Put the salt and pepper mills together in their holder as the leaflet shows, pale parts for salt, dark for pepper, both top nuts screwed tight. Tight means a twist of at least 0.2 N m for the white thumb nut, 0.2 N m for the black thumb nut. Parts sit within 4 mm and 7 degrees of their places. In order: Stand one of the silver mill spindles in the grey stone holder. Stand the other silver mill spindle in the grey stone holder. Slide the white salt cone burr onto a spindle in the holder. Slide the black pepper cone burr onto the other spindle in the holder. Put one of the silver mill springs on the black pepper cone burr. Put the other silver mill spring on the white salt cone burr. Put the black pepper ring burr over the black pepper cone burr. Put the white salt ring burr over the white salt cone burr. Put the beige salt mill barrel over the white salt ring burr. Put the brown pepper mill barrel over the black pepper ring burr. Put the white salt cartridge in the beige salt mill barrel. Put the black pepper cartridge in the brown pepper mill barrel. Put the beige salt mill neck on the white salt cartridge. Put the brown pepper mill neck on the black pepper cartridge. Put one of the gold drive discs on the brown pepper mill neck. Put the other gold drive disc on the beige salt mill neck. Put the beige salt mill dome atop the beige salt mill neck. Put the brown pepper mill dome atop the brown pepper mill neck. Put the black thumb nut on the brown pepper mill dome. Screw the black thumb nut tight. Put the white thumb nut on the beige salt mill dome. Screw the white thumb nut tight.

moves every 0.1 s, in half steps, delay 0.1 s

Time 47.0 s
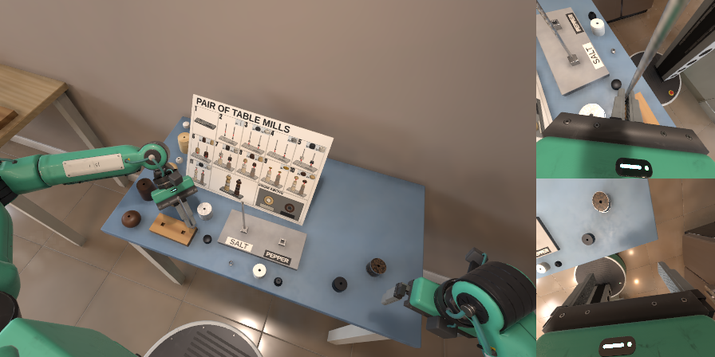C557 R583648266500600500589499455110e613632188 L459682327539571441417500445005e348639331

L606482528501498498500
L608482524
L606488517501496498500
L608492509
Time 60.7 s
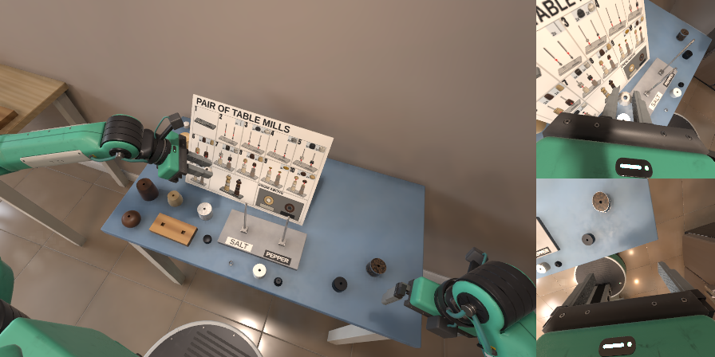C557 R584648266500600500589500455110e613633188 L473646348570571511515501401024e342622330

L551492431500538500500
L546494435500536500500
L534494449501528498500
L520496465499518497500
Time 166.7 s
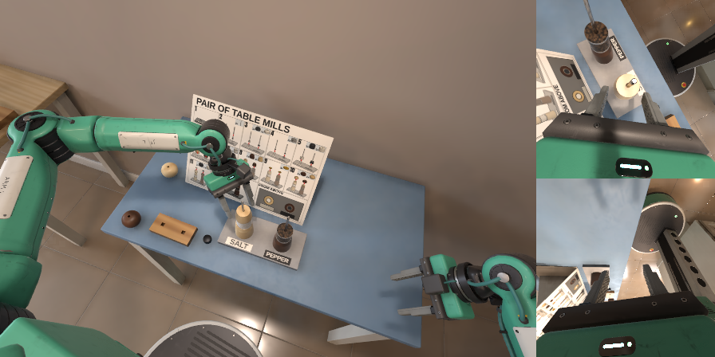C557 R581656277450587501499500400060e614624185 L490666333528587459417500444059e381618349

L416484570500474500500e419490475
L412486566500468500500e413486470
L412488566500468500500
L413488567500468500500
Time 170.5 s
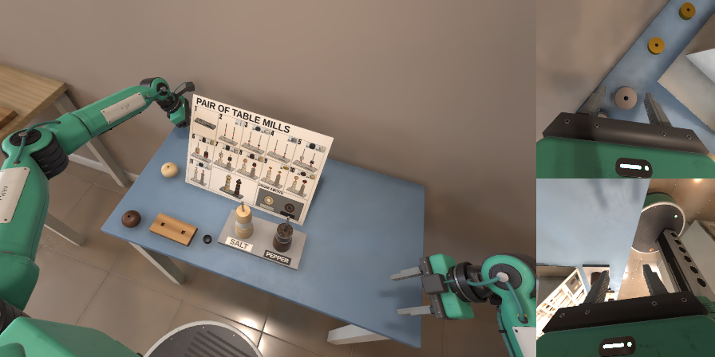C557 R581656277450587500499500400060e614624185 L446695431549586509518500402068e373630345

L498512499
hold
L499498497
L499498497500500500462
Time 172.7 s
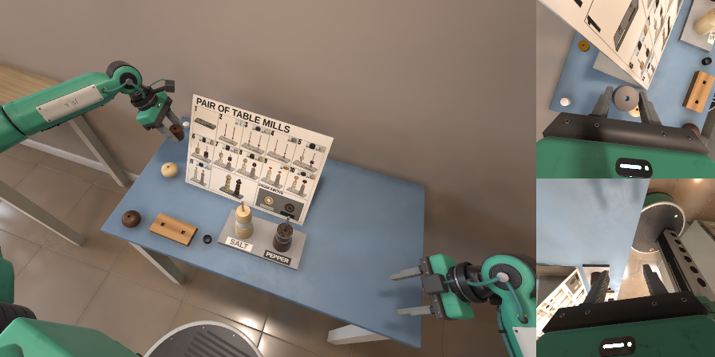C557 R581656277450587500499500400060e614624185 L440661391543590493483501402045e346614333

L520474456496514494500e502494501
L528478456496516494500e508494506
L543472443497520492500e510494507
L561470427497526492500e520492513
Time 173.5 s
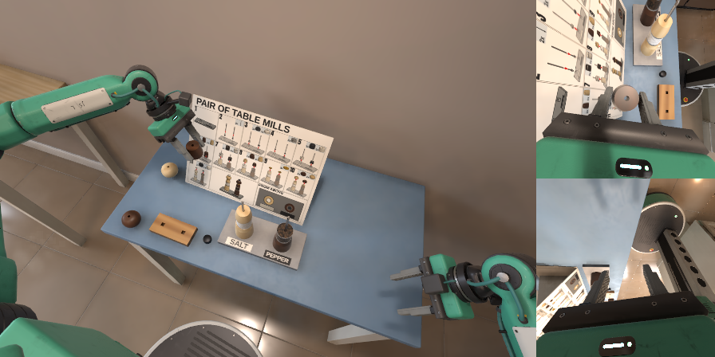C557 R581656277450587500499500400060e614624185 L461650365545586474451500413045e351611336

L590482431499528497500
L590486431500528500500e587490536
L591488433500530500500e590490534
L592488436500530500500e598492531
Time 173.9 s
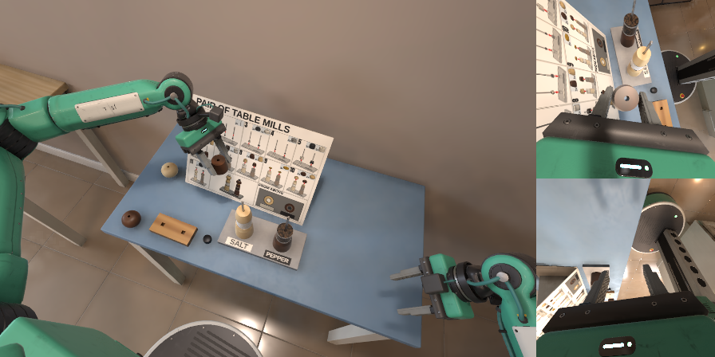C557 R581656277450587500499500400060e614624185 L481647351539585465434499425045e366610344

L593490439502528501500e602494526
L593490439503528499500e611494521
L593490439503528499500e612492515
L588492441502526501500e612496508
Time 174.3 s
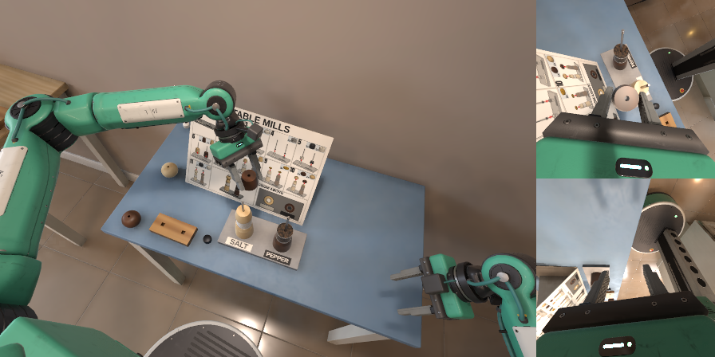C557 R581656277450587500499500400060e614624185 L503645337529586458418500443045e393608350

L584492443502524501500e607492502
L563494456501520498500
L541494472501514498500
L516496488
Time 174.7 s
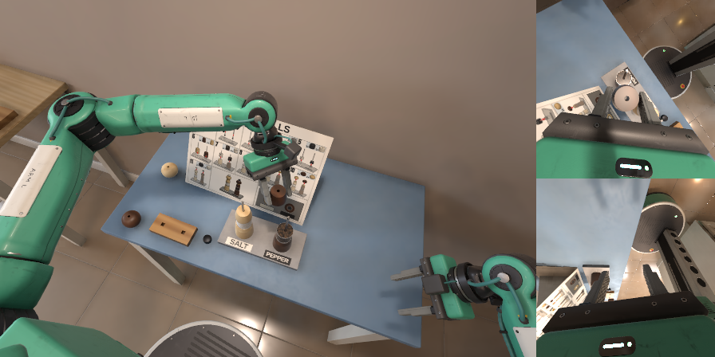C557 R581656277450587500499500400060e614624185 L517644328522587455411500455045e409607351

hold
hold
hold
hold
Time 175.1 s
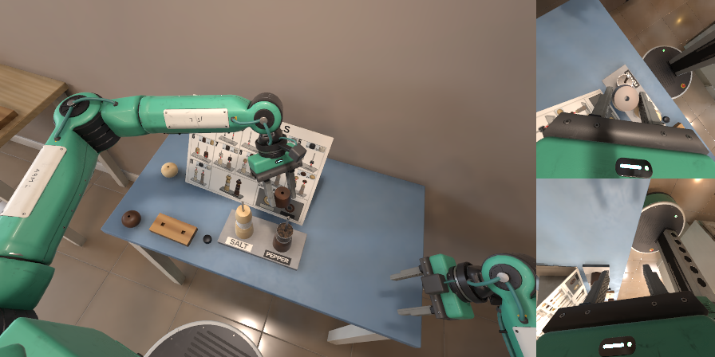C557 R581656277450587501499500400060e614624185 L518644327522586455410500456045e412607350

hold
hold
L494498499
hold
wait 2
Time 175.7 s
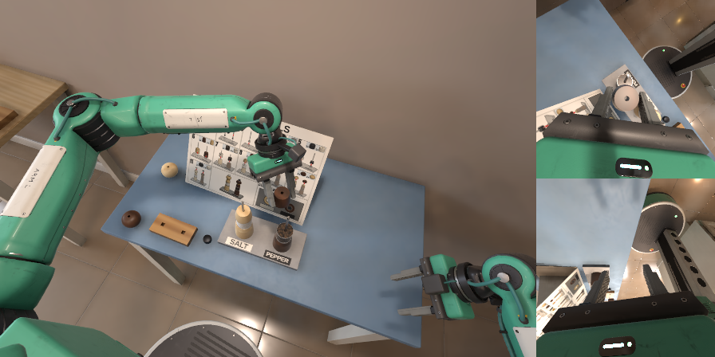C557 R581656277450587501499500400060e614624185 L518644327522587455410500456045e411607350

L503500488
L510500474
L517500457
L521502448
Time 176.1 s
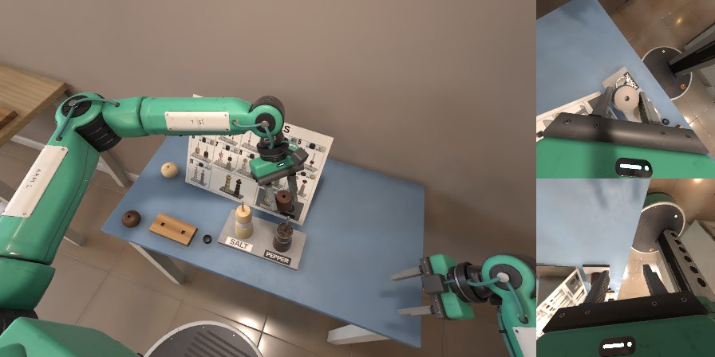C557 R581656277450587500499500400060e614624185 L519645324522587455410500456045e413607350

L516508459
L507514479
L501516494
L496514498
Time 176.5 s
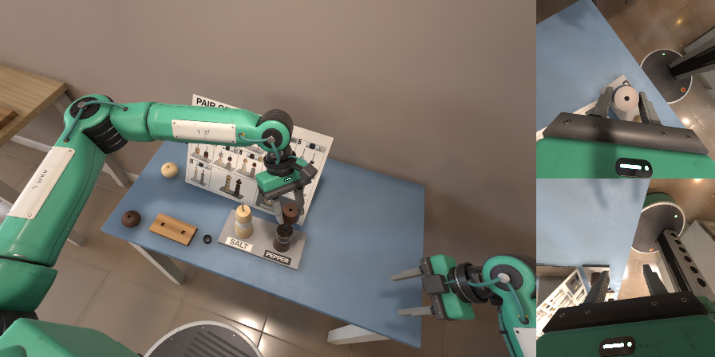C557 R581656277450587501499500400060e614624185 L523647317522587455410500456045e416607350

L496508498
hold
hold
hold
L497510501
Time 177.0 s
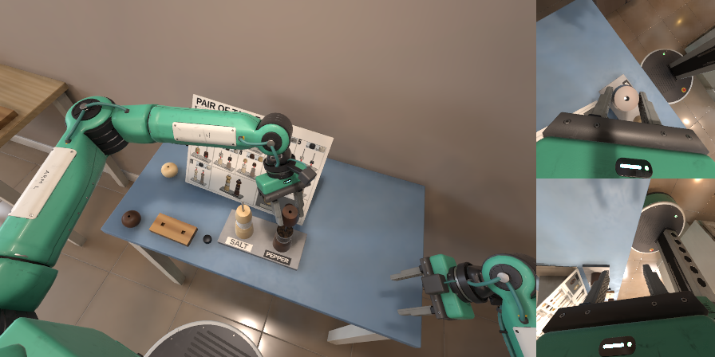C557 R581656277450587501499500400060e614624185 L523649317522587455410500456045e416608350

L497526501
L496550498
L496566498
L496568498e504534500
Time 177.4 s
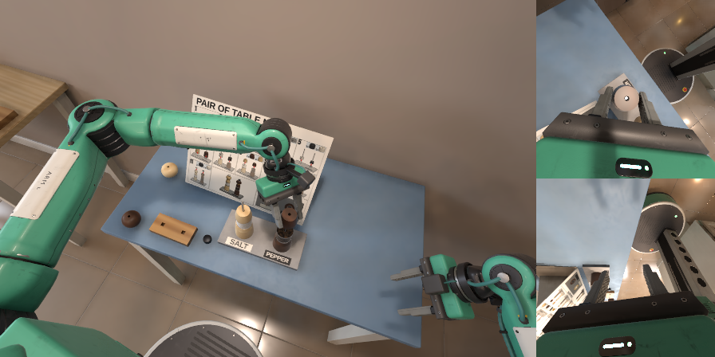C557 R581656277450587501499500400060e614624185 L523654317522587455410500456045e416611350

L498558499e507524499
Re500504504 L498540499
L496524498
L496512498
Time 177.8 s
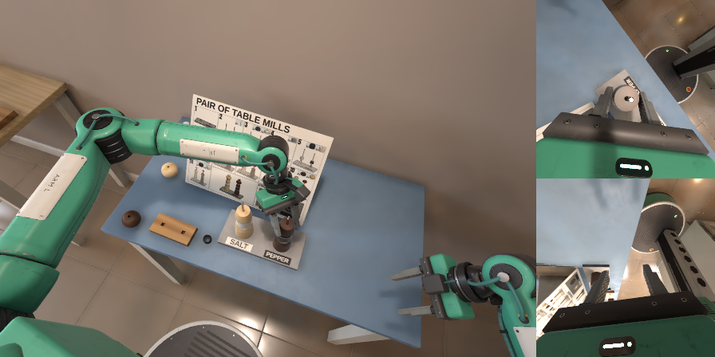C557 R581656277450587501499500400060e614624185 L523667317522586455410500456045e416618350

hold
hold
hold
L498498499500500500516
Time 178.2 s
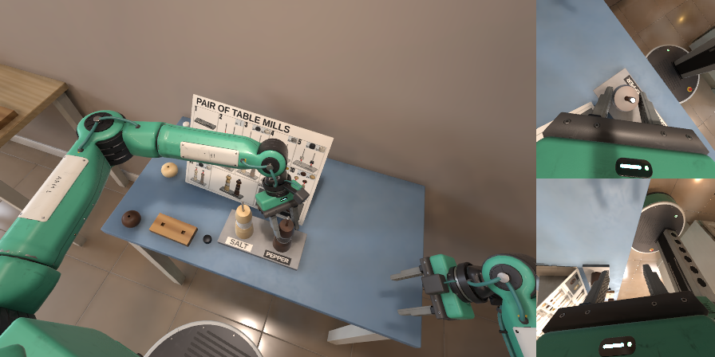C557 R581656277450587501499500400060e614624185 L522668317522587455410500456045e416618350

hold
hold
hold
L492496508
L486490522
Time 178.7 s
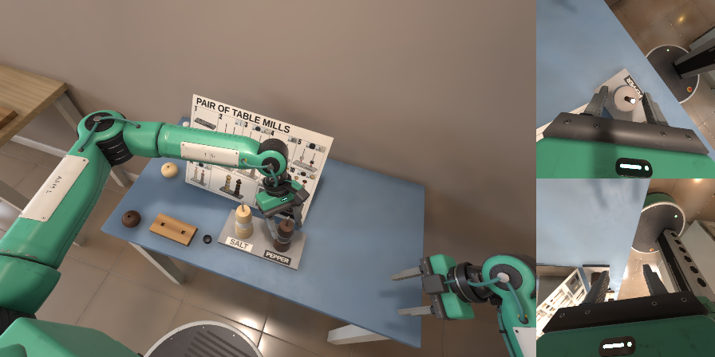C557 R581656277450587500499500400060e614624185 L523668317522587455410500456061e416618350

L477480547500498500500
L470468572502494501500
L468454586505488502489
L477440586509480504500
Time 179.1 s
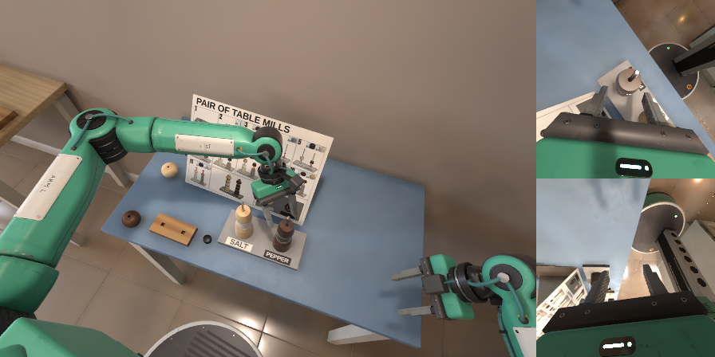C557 R581656277450587501499500400060e614624185 L519665326522587456411500455061e412617351

L469438580508474506500e467454501
L443450573505472504500e441462500
R496498498 L417464568502474501500
L401476559497478497500
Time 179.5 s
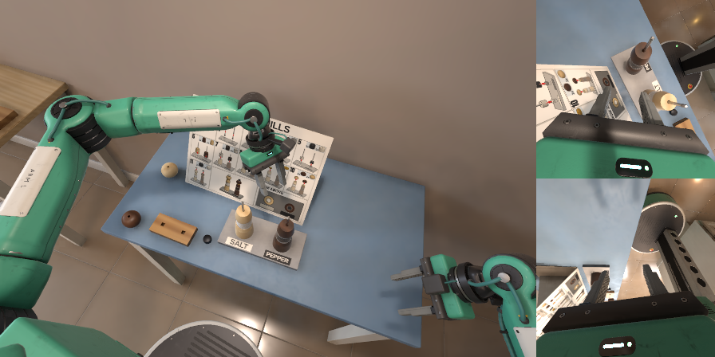C557 R581656277450587501499500400060e614624185 L509652345527590465421500438050e398608351

L394484551495482496500
L393490544494482495500
L394494541494484495500e401508478
L393496540494484493500e403506472
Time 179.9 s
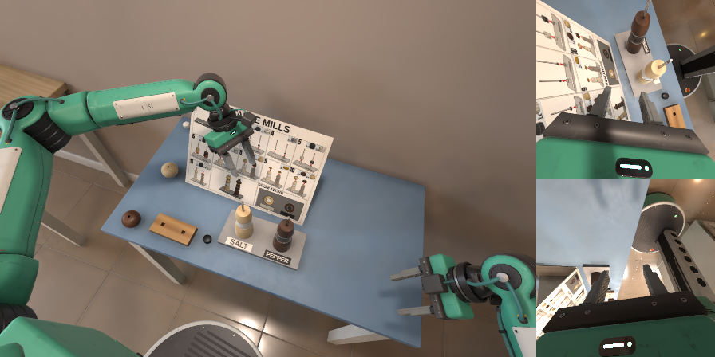C557 R581656277450587501499500400060e614624185 L491650355534588466430500429050e381609348

L391496539494486493500
L391496539494486493500
L393496540494484493500
L394500542494484493500
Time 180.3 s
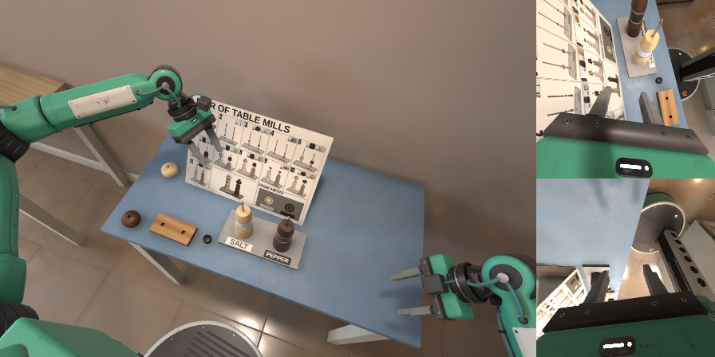C557 R581656277450587501499500400060e614625185 L468649364543584467438500422050e360611341

L397506548492482492500e434512462
L404514558494478493500e443508461
L414524569495472491500e457508470
L430538578497470492500
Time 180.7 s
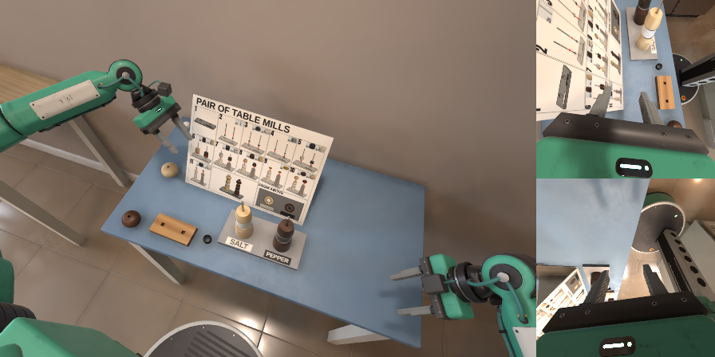C557 R581656277450587501499500400060e614624185 L447650374552580469449500414050e345614332

L455548585496466494500
L483558587498466495500
L502554573499470497500
L511540549501480498500
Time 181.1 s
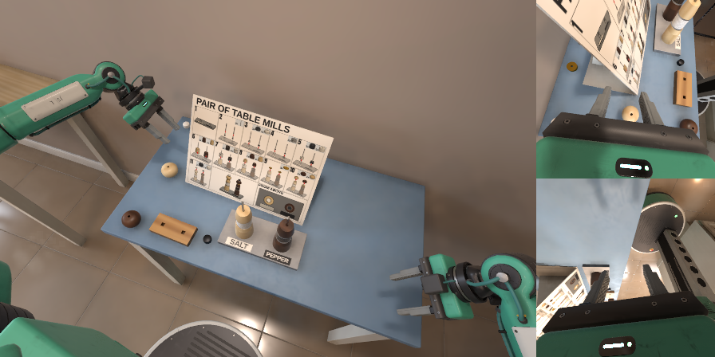C557 R581656277450587500499500400060e614624185 L437660392562576480470499404050e342617330

L519530537503484499500
L524536544503480499500
L535548555500476500500
L543558565499472497500
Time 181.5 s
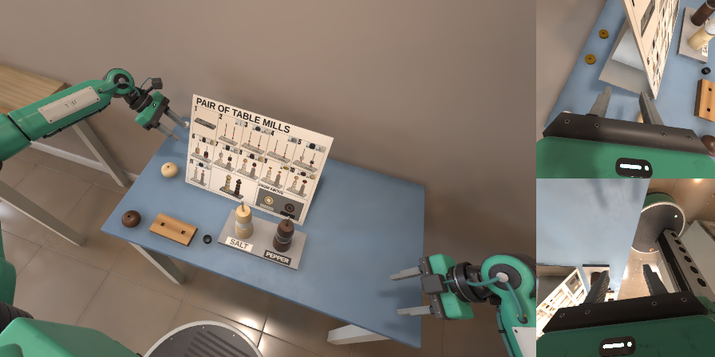C557 R581656277450587501499500400060e614624185 L440668402565575490484500401050e346620333

L553558567500470496500e560520533
L560554562502470496500e564522533
L565542555502474496500e568526530
L569536546502476495500e567526527
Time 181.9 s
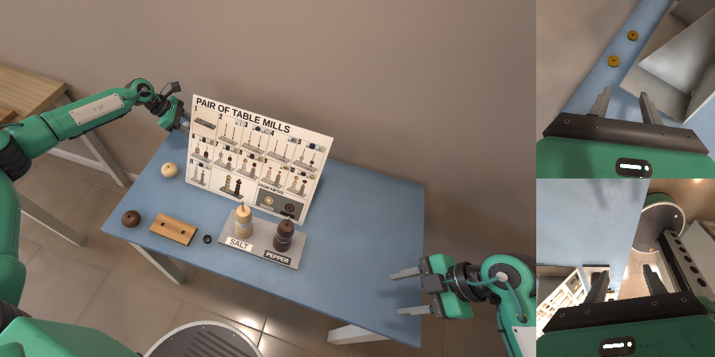C557 R581656277450587500499500400060e614624185 L450681416567574502505499400050e357625339

L565528536502480495500e558520522
L555518524502484495500e547514517
L536508514
L514500502501496498500
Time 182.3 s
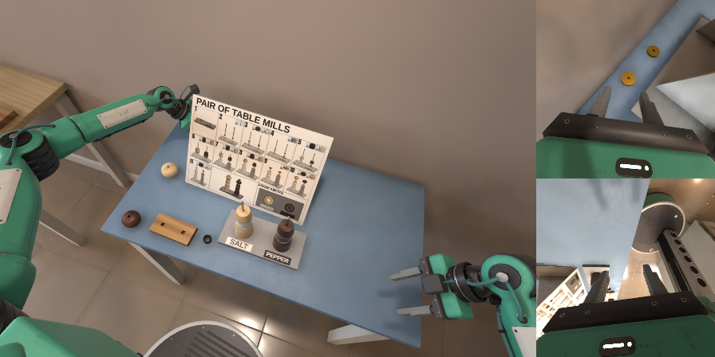C557 R581656277450587500499500400060e614624185 L464687424569572512518499402050e368629344

hold
hold
L500498500
hold
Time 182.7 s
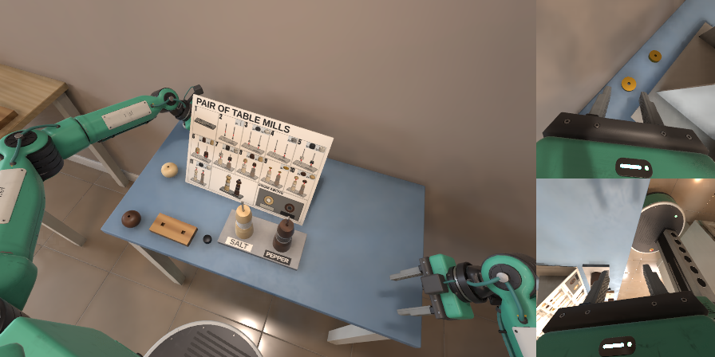C557 R581656277450587501499500400060e614624185 L465687424569571514520500402050e370629344

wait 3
L499498497
hold
L499498497
hold
hold
L510504498
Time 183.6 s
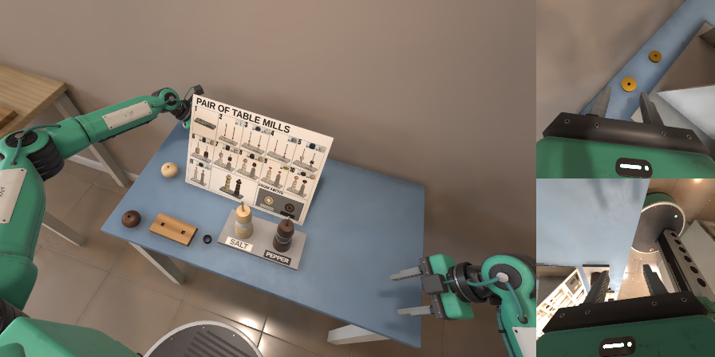C557 R581656277450587500499500400060e614624185 L466687424569571514520500402050e370629344

L521510498
L534518498
L540522498
L538526497
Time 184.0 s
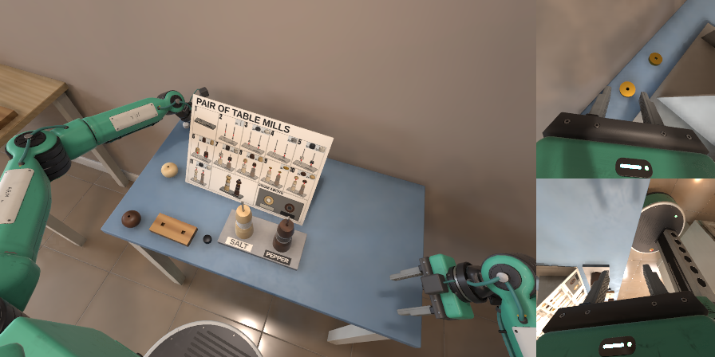C557 R581656277450587500499500400060e614624185 L471690424569571514520500402050e373631345

L529528500
L518526499
L510520498
L501510498
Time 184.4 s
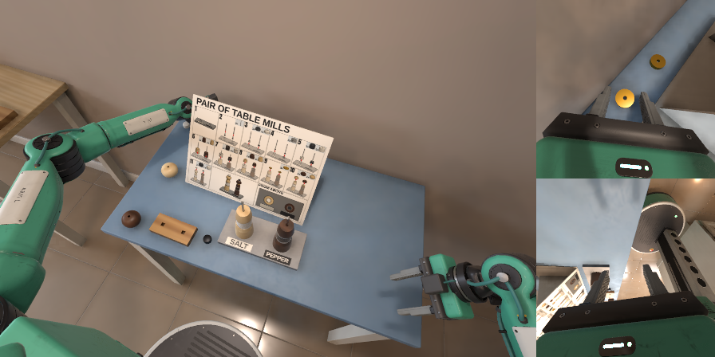C557 R581656277450587500499500400060e614624185 L477696425569571514520500402050e380634346

L499502497
hold
L499500497500500500468
hold
hold
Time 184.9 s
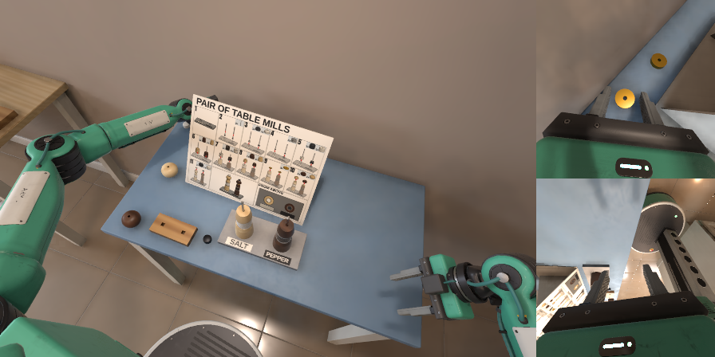C557 R581656277450587501499500400060e614624185 L477697425569571514520500402044e380635346

hold
hold
hold
L495484498
L484466497
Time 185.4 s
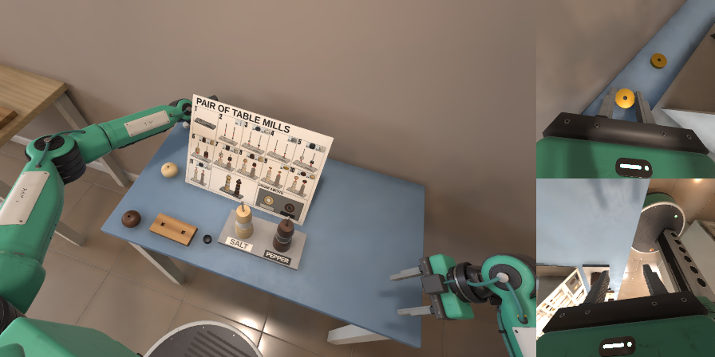C557 R581656277450587500499500400060e614624185 L477697424569571514520500402032e379635346

L456446496
L429440488499502502500
L412436476499510506500
L411436465499516513500
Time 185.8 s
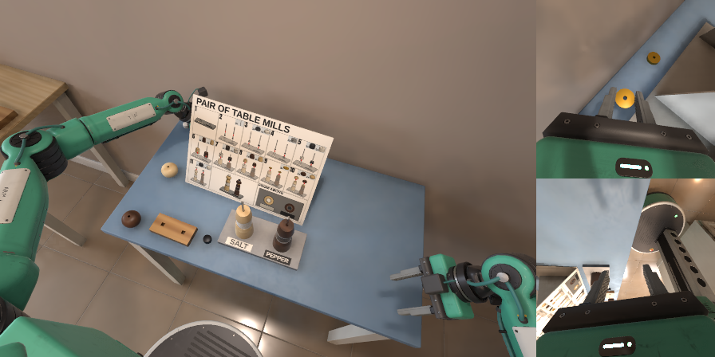C557 R581656277450587500499500400060e614624185 L466687423568572513519500402032e371630345

L414434453497522516500
L420434443496522518500
L432432432498518514500e437452470
L441430426500510511500
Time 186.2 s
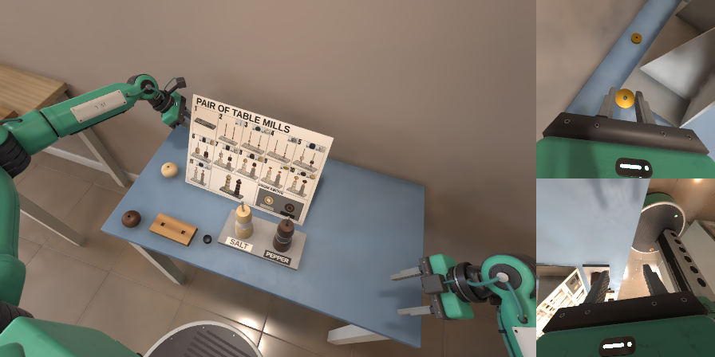C557 R581656277450587500499500400060e614624185 L449674413561579504506500400032e357621340

L456436428498502504500
L468446433497496501500
L481460450498496499500
L490470463501496498500
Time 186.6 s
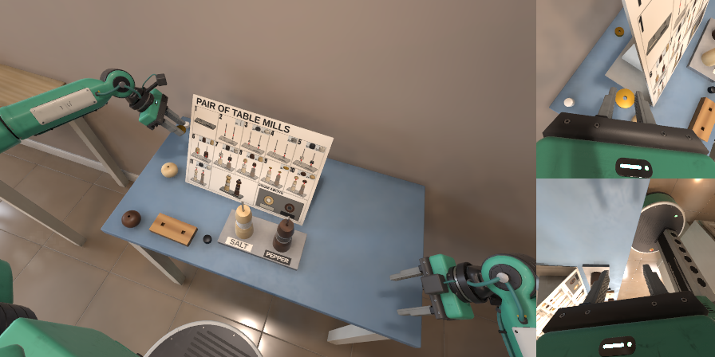C557 R581656277450587501499500400060e614625185 L441662399559581503506500400032e343615331

L504468451500498496500
L516460430500502496500
L536456415501510494500
L557462412501518494500
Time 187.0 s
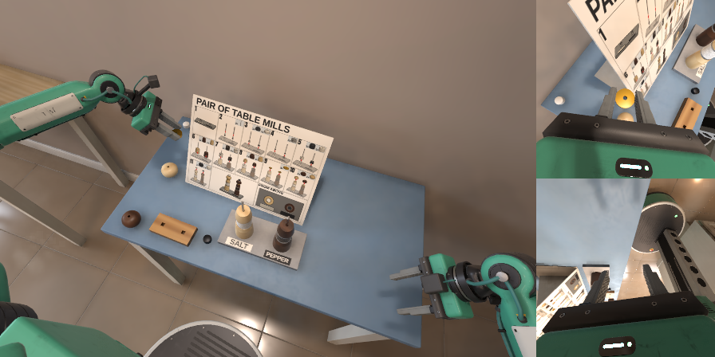C557 R581656277450587500499500400060e614625186 L442655388561579504506500400032e336613326

L576472413498524495500e520490518
L584478419498528495500
L589482424498532495500
L590486426498534495500
